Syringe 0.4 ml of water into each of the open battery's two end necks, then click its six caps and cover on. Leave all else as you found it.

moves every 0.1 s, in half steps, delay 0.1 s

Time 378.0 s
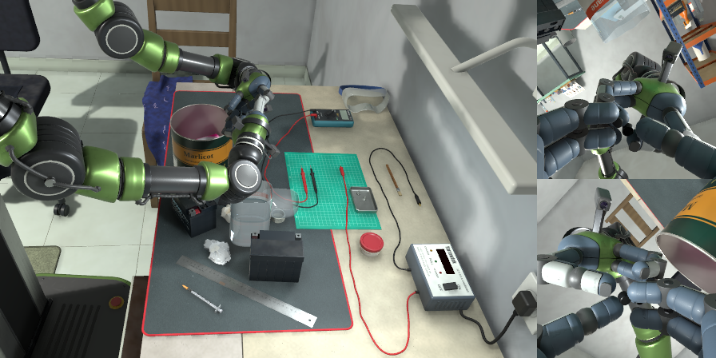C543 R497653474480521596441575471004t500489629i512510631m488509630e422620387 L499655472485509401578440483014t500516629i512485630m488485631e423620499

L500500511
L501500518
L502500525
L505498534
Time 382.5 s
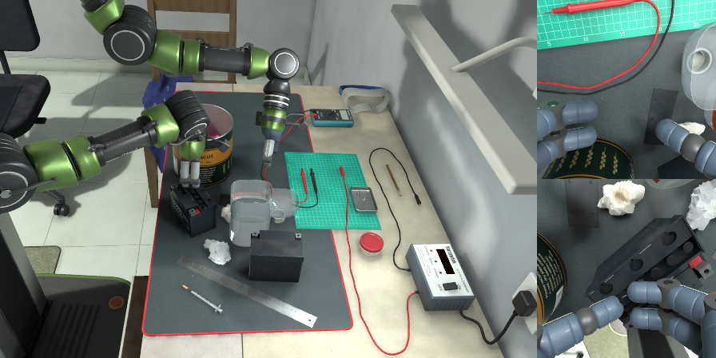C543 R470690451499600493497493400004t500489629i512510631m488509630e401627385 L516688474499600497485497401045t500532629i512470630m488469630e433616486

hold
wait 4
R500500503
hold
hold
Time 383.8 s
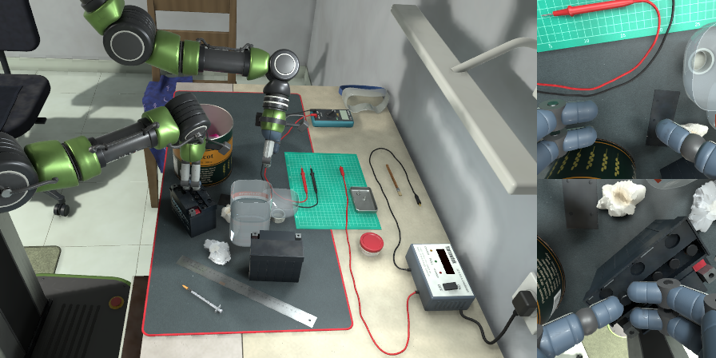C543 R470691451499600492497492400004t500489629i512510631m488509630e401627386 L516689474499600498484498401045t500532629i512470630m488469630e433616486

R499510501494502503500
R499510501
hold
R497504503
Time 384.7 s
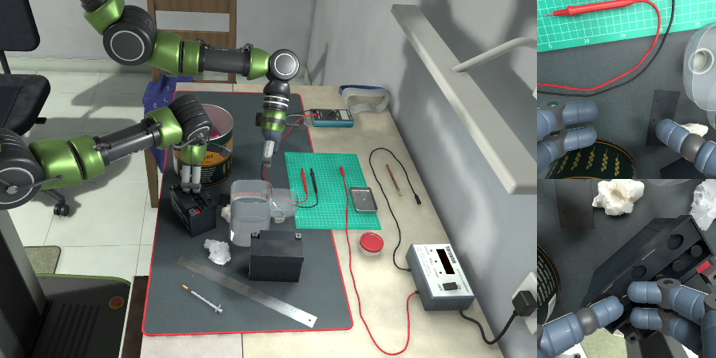C543 R470693451497599489496489401004t500489629i512510631m488509630e402627387 L516689474499600498484498401045t500532629i512470630m488469630e433616486

Rt500497500i500503500m500503500
Rt500497500i500504500m500504500
hold
hold
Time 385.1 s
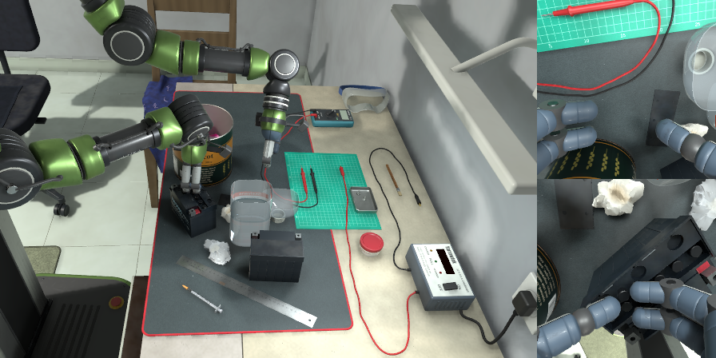C543 R471693451497599489496489401009t500486629i512512631m488512630e402627387 L516689474499600498484498401045t500532629i512470630m488469630e433616486

Rm500501501
Rm500501501
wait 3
R499500501501500501500
R499500501507500504500
R500498503511500506500
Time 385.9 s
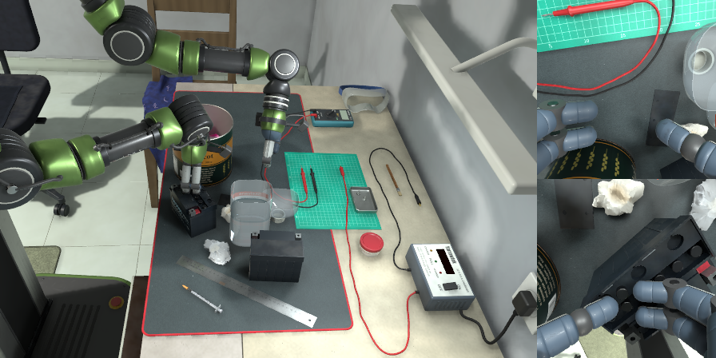C543 R471693451497599490496490401012t500485629i512514631m488514631e402627387 L516689474499600498484498401045t500532629i512470630m488469630e433616486

R500498503515500507500
R499498504514500506500
hold
hold
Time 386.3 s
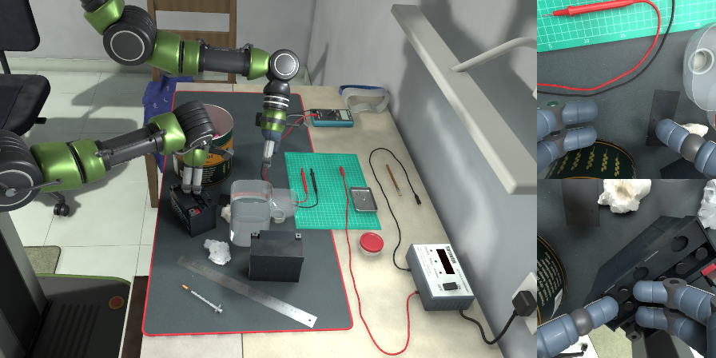C543 R471693451493600497496497400012t500485629i512514631m488514631e403627386 L516689474499600498484498401045t500532629i512470630m488469630e433616486

hold
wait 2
Rt500504500i500495499m500496500
Rt500505500m500495500
Ri500495500m500495500
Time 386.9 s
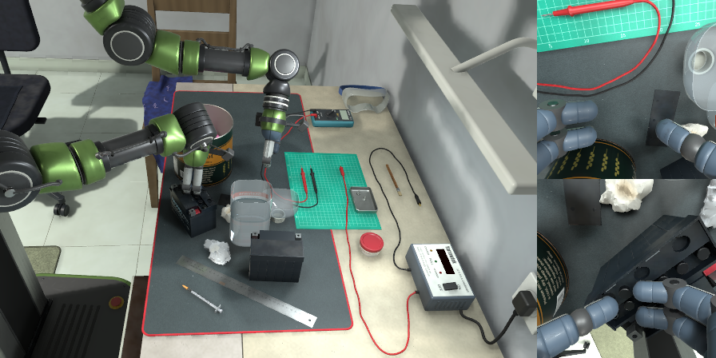C543 R471693451493600498496498400011t500485629i512513631m488514631e403627386 L516689474499600498484498401045t500532629i512470630m488469630e433616486

Rt500505500i500495500m500495500
Rt500505500i500495500m500495500
Rt500505500m500495500
R499502501t500501498i500498498m500500499
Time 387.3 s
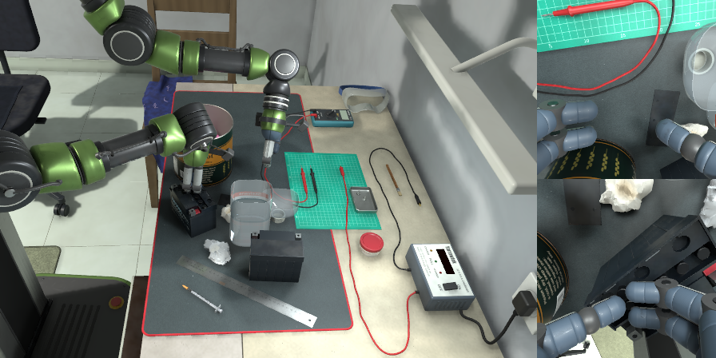C543 R471693451493600498496498400000t500491630i512508631m488507631e403627386 L516689474499600498484498401045t500532629i512470630m488469630e433616486

R499502501t500502497i500497497m500500498
Rm500501499
Rt500504499i500496499m500498500
hold
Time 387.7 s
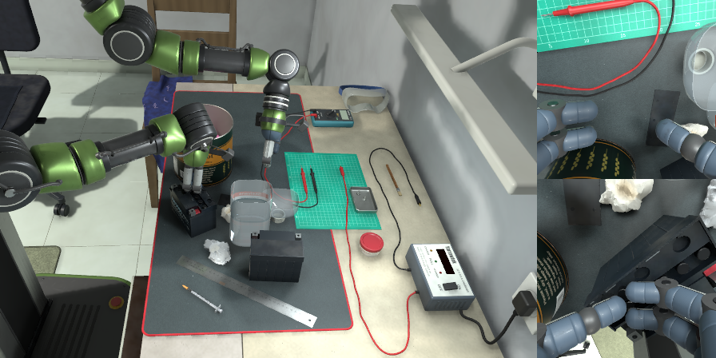C543 R471693451493600498496498400000t500491629i512508631m488506629e403627386 L516689474499600498484498401045t500532629i512470630m488469630e433616486

hold
hold
Ri500495497
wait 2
R496496501
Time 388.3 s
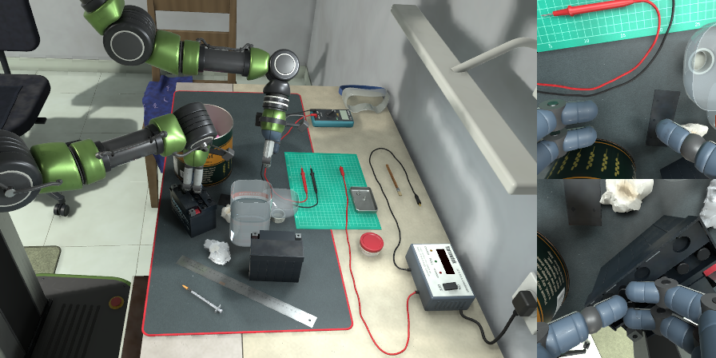C543 R471693451493600498496498400000t500492630i512508631m488504630e403627386 L516689474499600498484498401045t500532629i512470630m488469630e433616486

R494492503501500499500
R489492505
R484494510
R480498511
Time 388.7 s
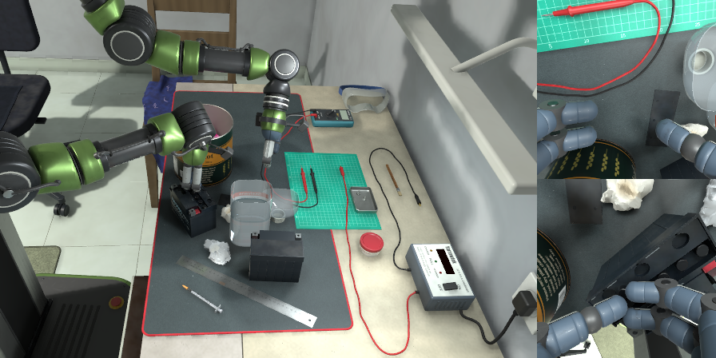C543 R470692451493600499496499400000t500492630i512508631m488504630e402627385 L516689474499600498484498401045t500532629i512470630m488469630e433616486

R479500510
R479500510
R479500510
R477500511
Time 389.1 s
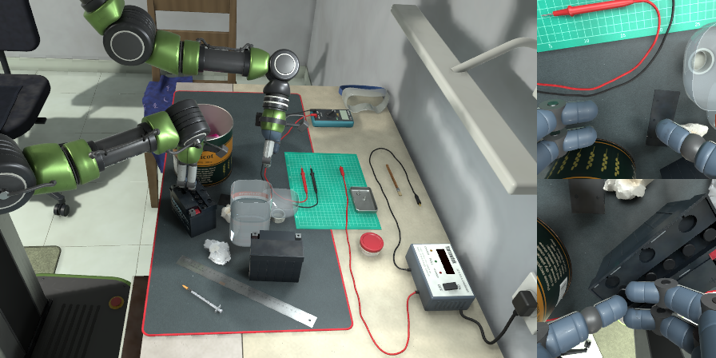C543 R467692453493600499496499400000t500492630i512508631m488504630e400627385 L516689474499600498484498401045t500532629i512470630m488469630e433616486

R479500510
R483504508
R489506505
R493506504
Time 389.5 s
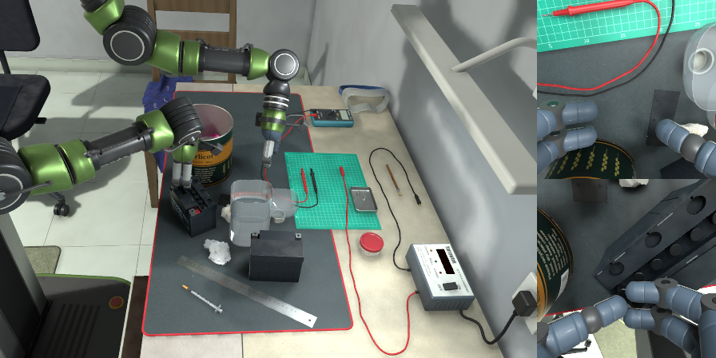C543 R464692454493600499496499400000t500492630i512508631m488504630e399628384 L516689474499600498484498401045t500532629i512470630m488469630e433616486

hold
hold
hold
R499500504
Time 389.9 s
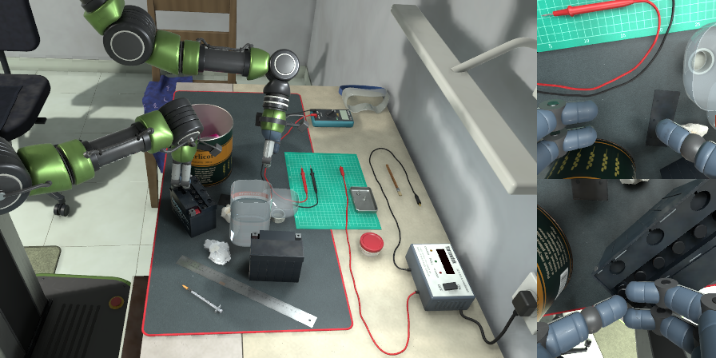C543 R464692454493600499496499400000t500492630i512508631m488504630e398628384 L516689474499600498484498401045t500532629i512470630m488469630e433616486

hold
R499500504
R499502504
hold
hold
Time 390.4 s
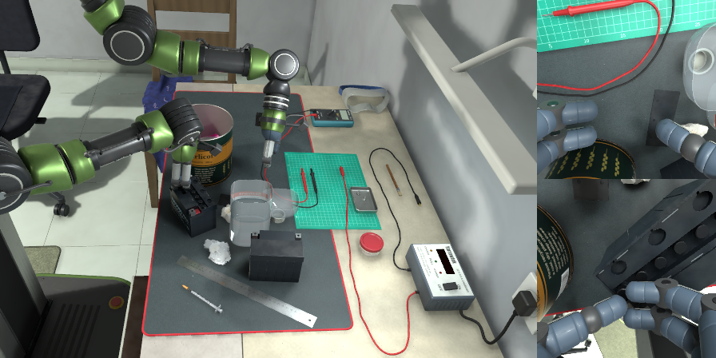C543 R464692454493600499496499400000t500492630i512508631m488504630e399628385 L516689474499600498484498401045t500532629i512470630m488469630e433616486

hold
R497500500
R499500499
hold
Rt500503498i500496498
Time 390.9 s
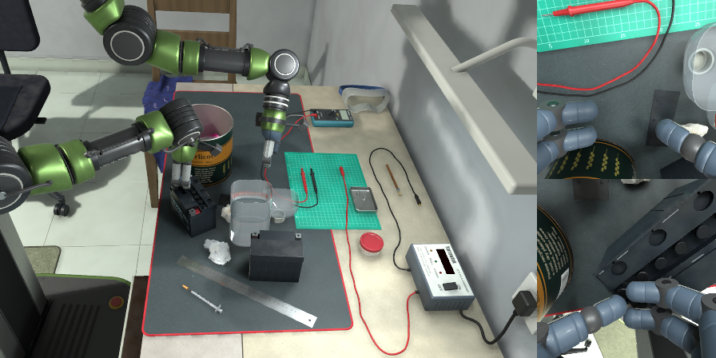C543 R464693454493600499496499400000t500491630i512509631m488504630e399628385 L516689474499600498484498401045t500532629i512470630m488469630e433616486

R497500500497500500500t500501499i500499499
Rt500499500i500501500m500501500
Rt500498500i500502500m500503500
R497500503500500500500t500496500i500504500m500504500
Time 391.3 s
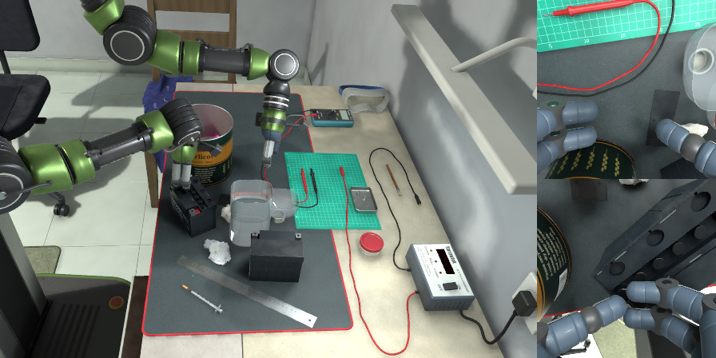C543 R464693454493600498496498400000t500491630i512509631m488504630e399628385 L516689474499600498484498401045t500532629i512470630m488469630e433616486

Ri500502500m500505501
hold
R499500501
Rm500502500
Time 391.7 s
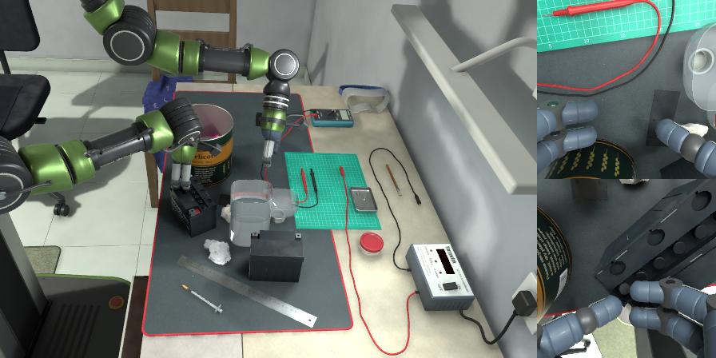C543 R464693454493600498496498400006t500488630i512511631m488509631e399628385 L516689474499600498484498401045t500532629i512470630m488469630e433616486

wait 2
R499498501
R499496501
R499494501
R499494501i500500499
R499494501t500500499
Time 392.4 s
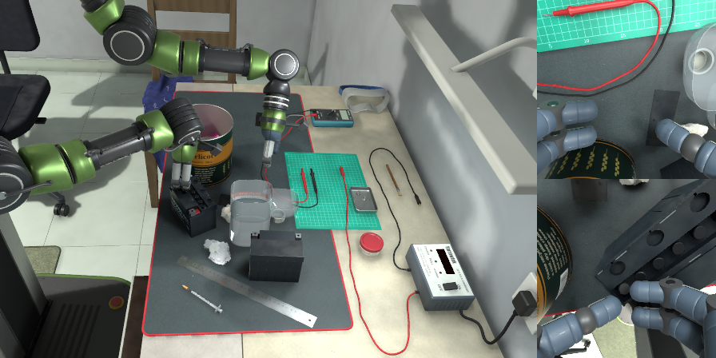C543 R464692454493600498496498400007t500487630i512511631m488511630e399628385 L516689474499600498484498401045t500532629i512470630m488469630e433616486

hold
R499496501
hold
hold
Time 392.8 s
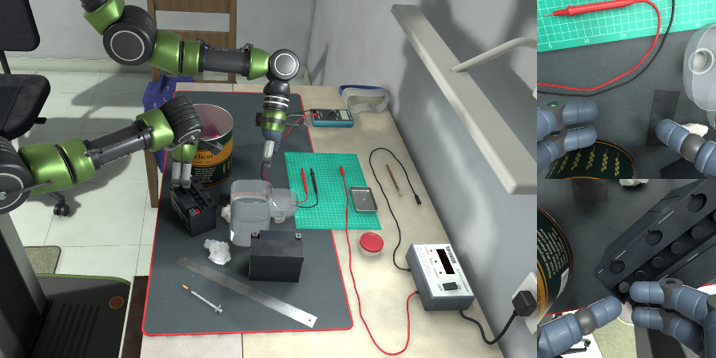C543 R464691454493600498496498400006t500488629i512511631m488511630e399628385 L516689474499600498484498401045t500532629i512470630m488469630e433616486

R497500500
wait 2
R499500501
R499500501497502500500
R500500500492510500500
R501500499482518501500
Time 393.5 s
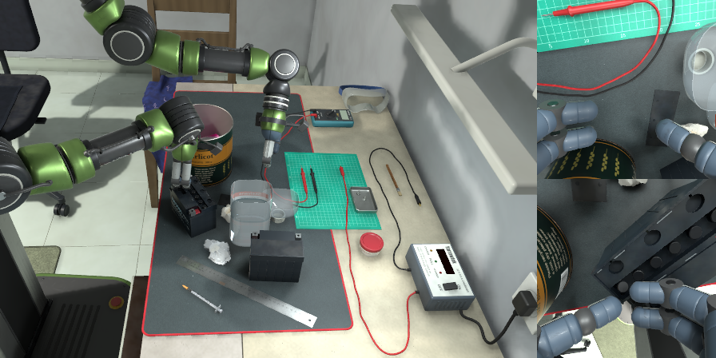C543 R464691454493600498496498400007t500487629i512511631m488511630e399628384 L516689474499600498484498401045t500532629i512470630m488469630e433616486

R501500496475524500500
R503498494470528501500
R503498494469530500500
R503496494469530500500
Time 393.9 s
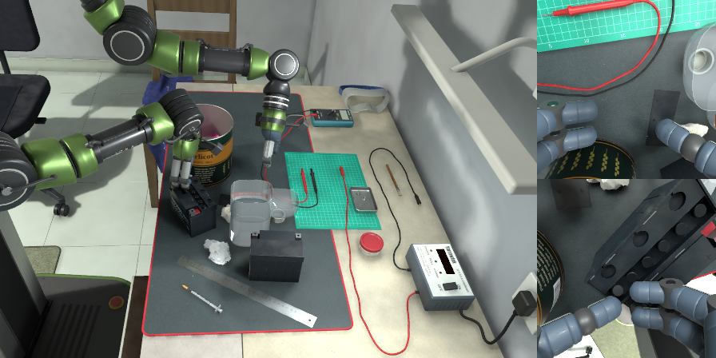C543 R465691453492599488485487402007t500487629i512511631m488511630e400627387 L516689474499600498484498401045t500532629i512470630m488469630e433616486

R503496494469530500500
R504496496470528498500
R503500497477522500500
R501502499
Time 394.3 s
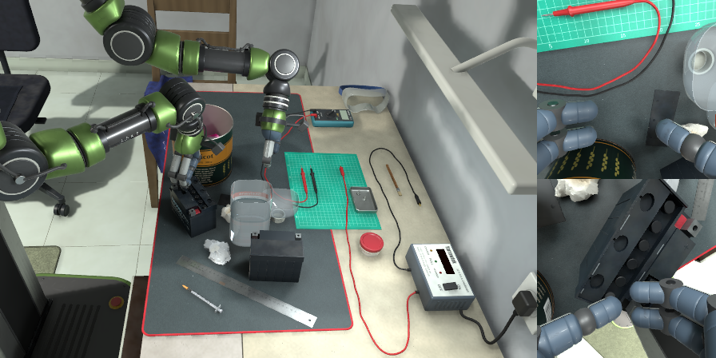C543 R465691451488596473470471409007t500487629i512511631m488511630e403626391 L516689474499600498484498401045t500532629i512470630m488469630e433616486

R499504499
R499504499
R499504501
R497504503
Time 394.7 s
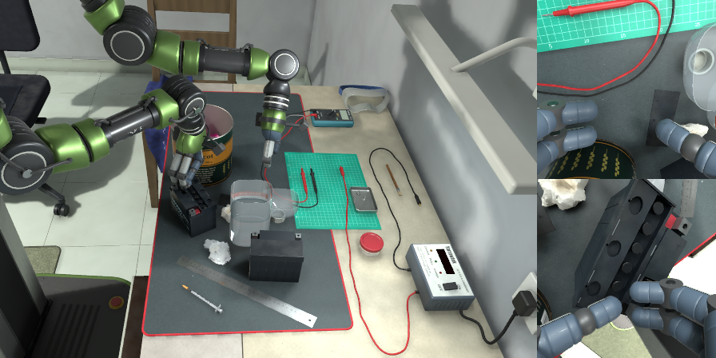C543 R466691451487594468465466413007t500487629i512511631m488511630e404625393 L516689474499600498484498401045t500532629i512470630m488469630e433616486

R496504504
hold
R494502503
R494502503
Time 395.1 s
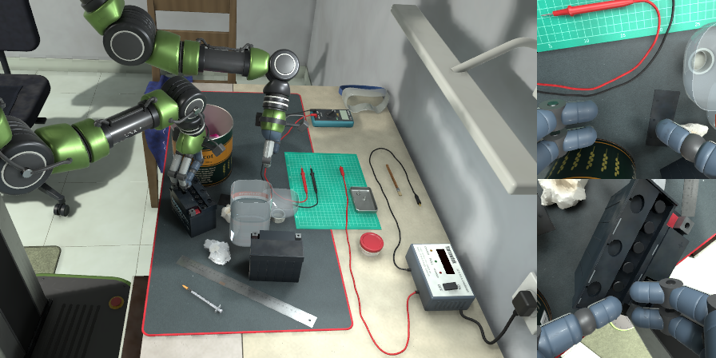C543 R466692451487594468465466413006t500488629i512511631m488511630e404625393 L516689474499600498484498401045t500532629i512470630m488469630e433616486

R493502504t500500501
Rt500500501
R493502504
hold
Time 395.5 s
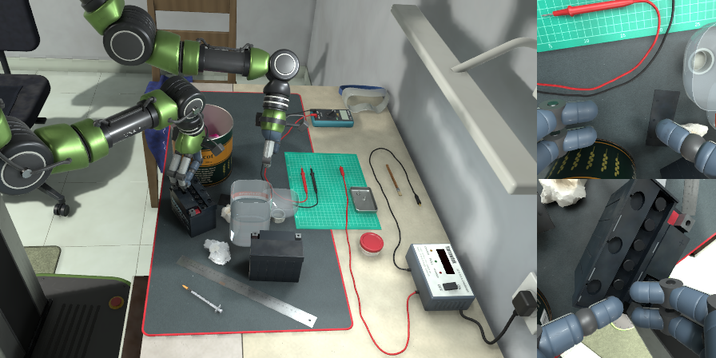C543 R465692451487594468465466413005t500489629i512511631m488511630e404625393 L516689474499600498484498401045t500532629i512470630m488469630e433616486

R494502503
R494502503t500498502
R494502503
R494502503
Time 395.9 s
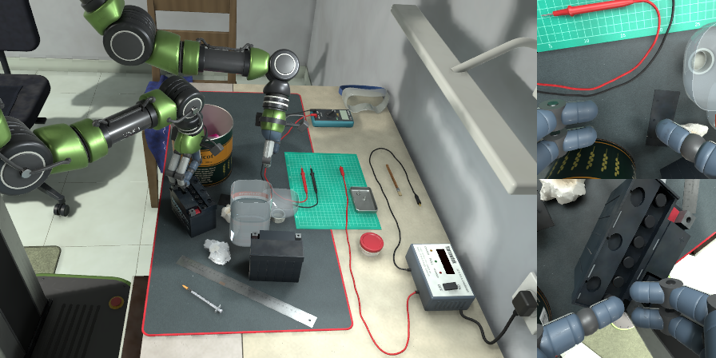C543 R465692451487594468465466413005t500489629i512511631m488511630e404625393 L516689474499600498484498401045t500532629i512470630m488469630e433616486

R493504501t500497502
hold
R494504503
Rt500496502
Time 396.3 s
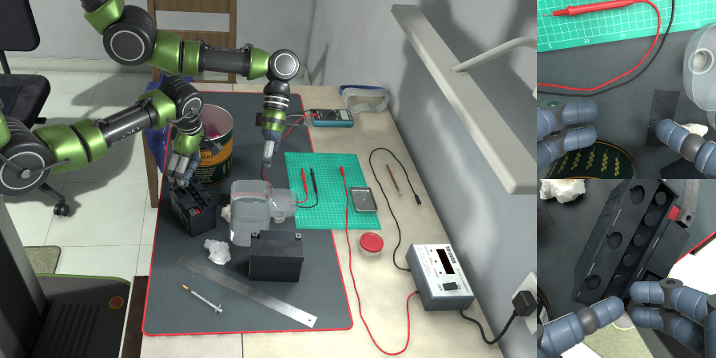C543 R464692451487594469464466413005t500489629i512511631m488511630e404625393 L516689474499600498484498401045t500532629i512470630m488469630e433616486

hold
hold
Rt500499500
hold
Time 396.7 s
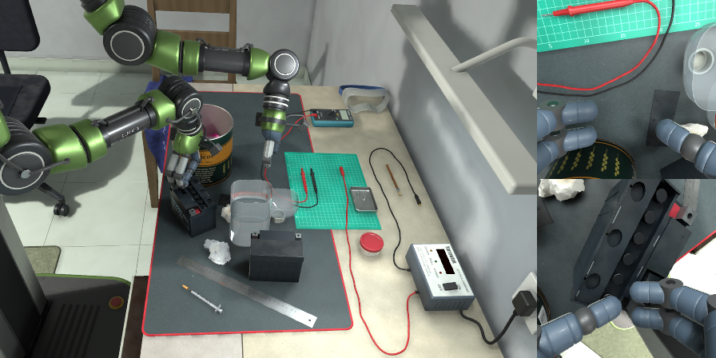C543 R464692452487594468465466413007t500487630i512511631m488511630e404625393 L516689474499600498484498401045t500532629i512470630m488469630e433616486

hold
R500500500
R501498499t500500501
R503500497
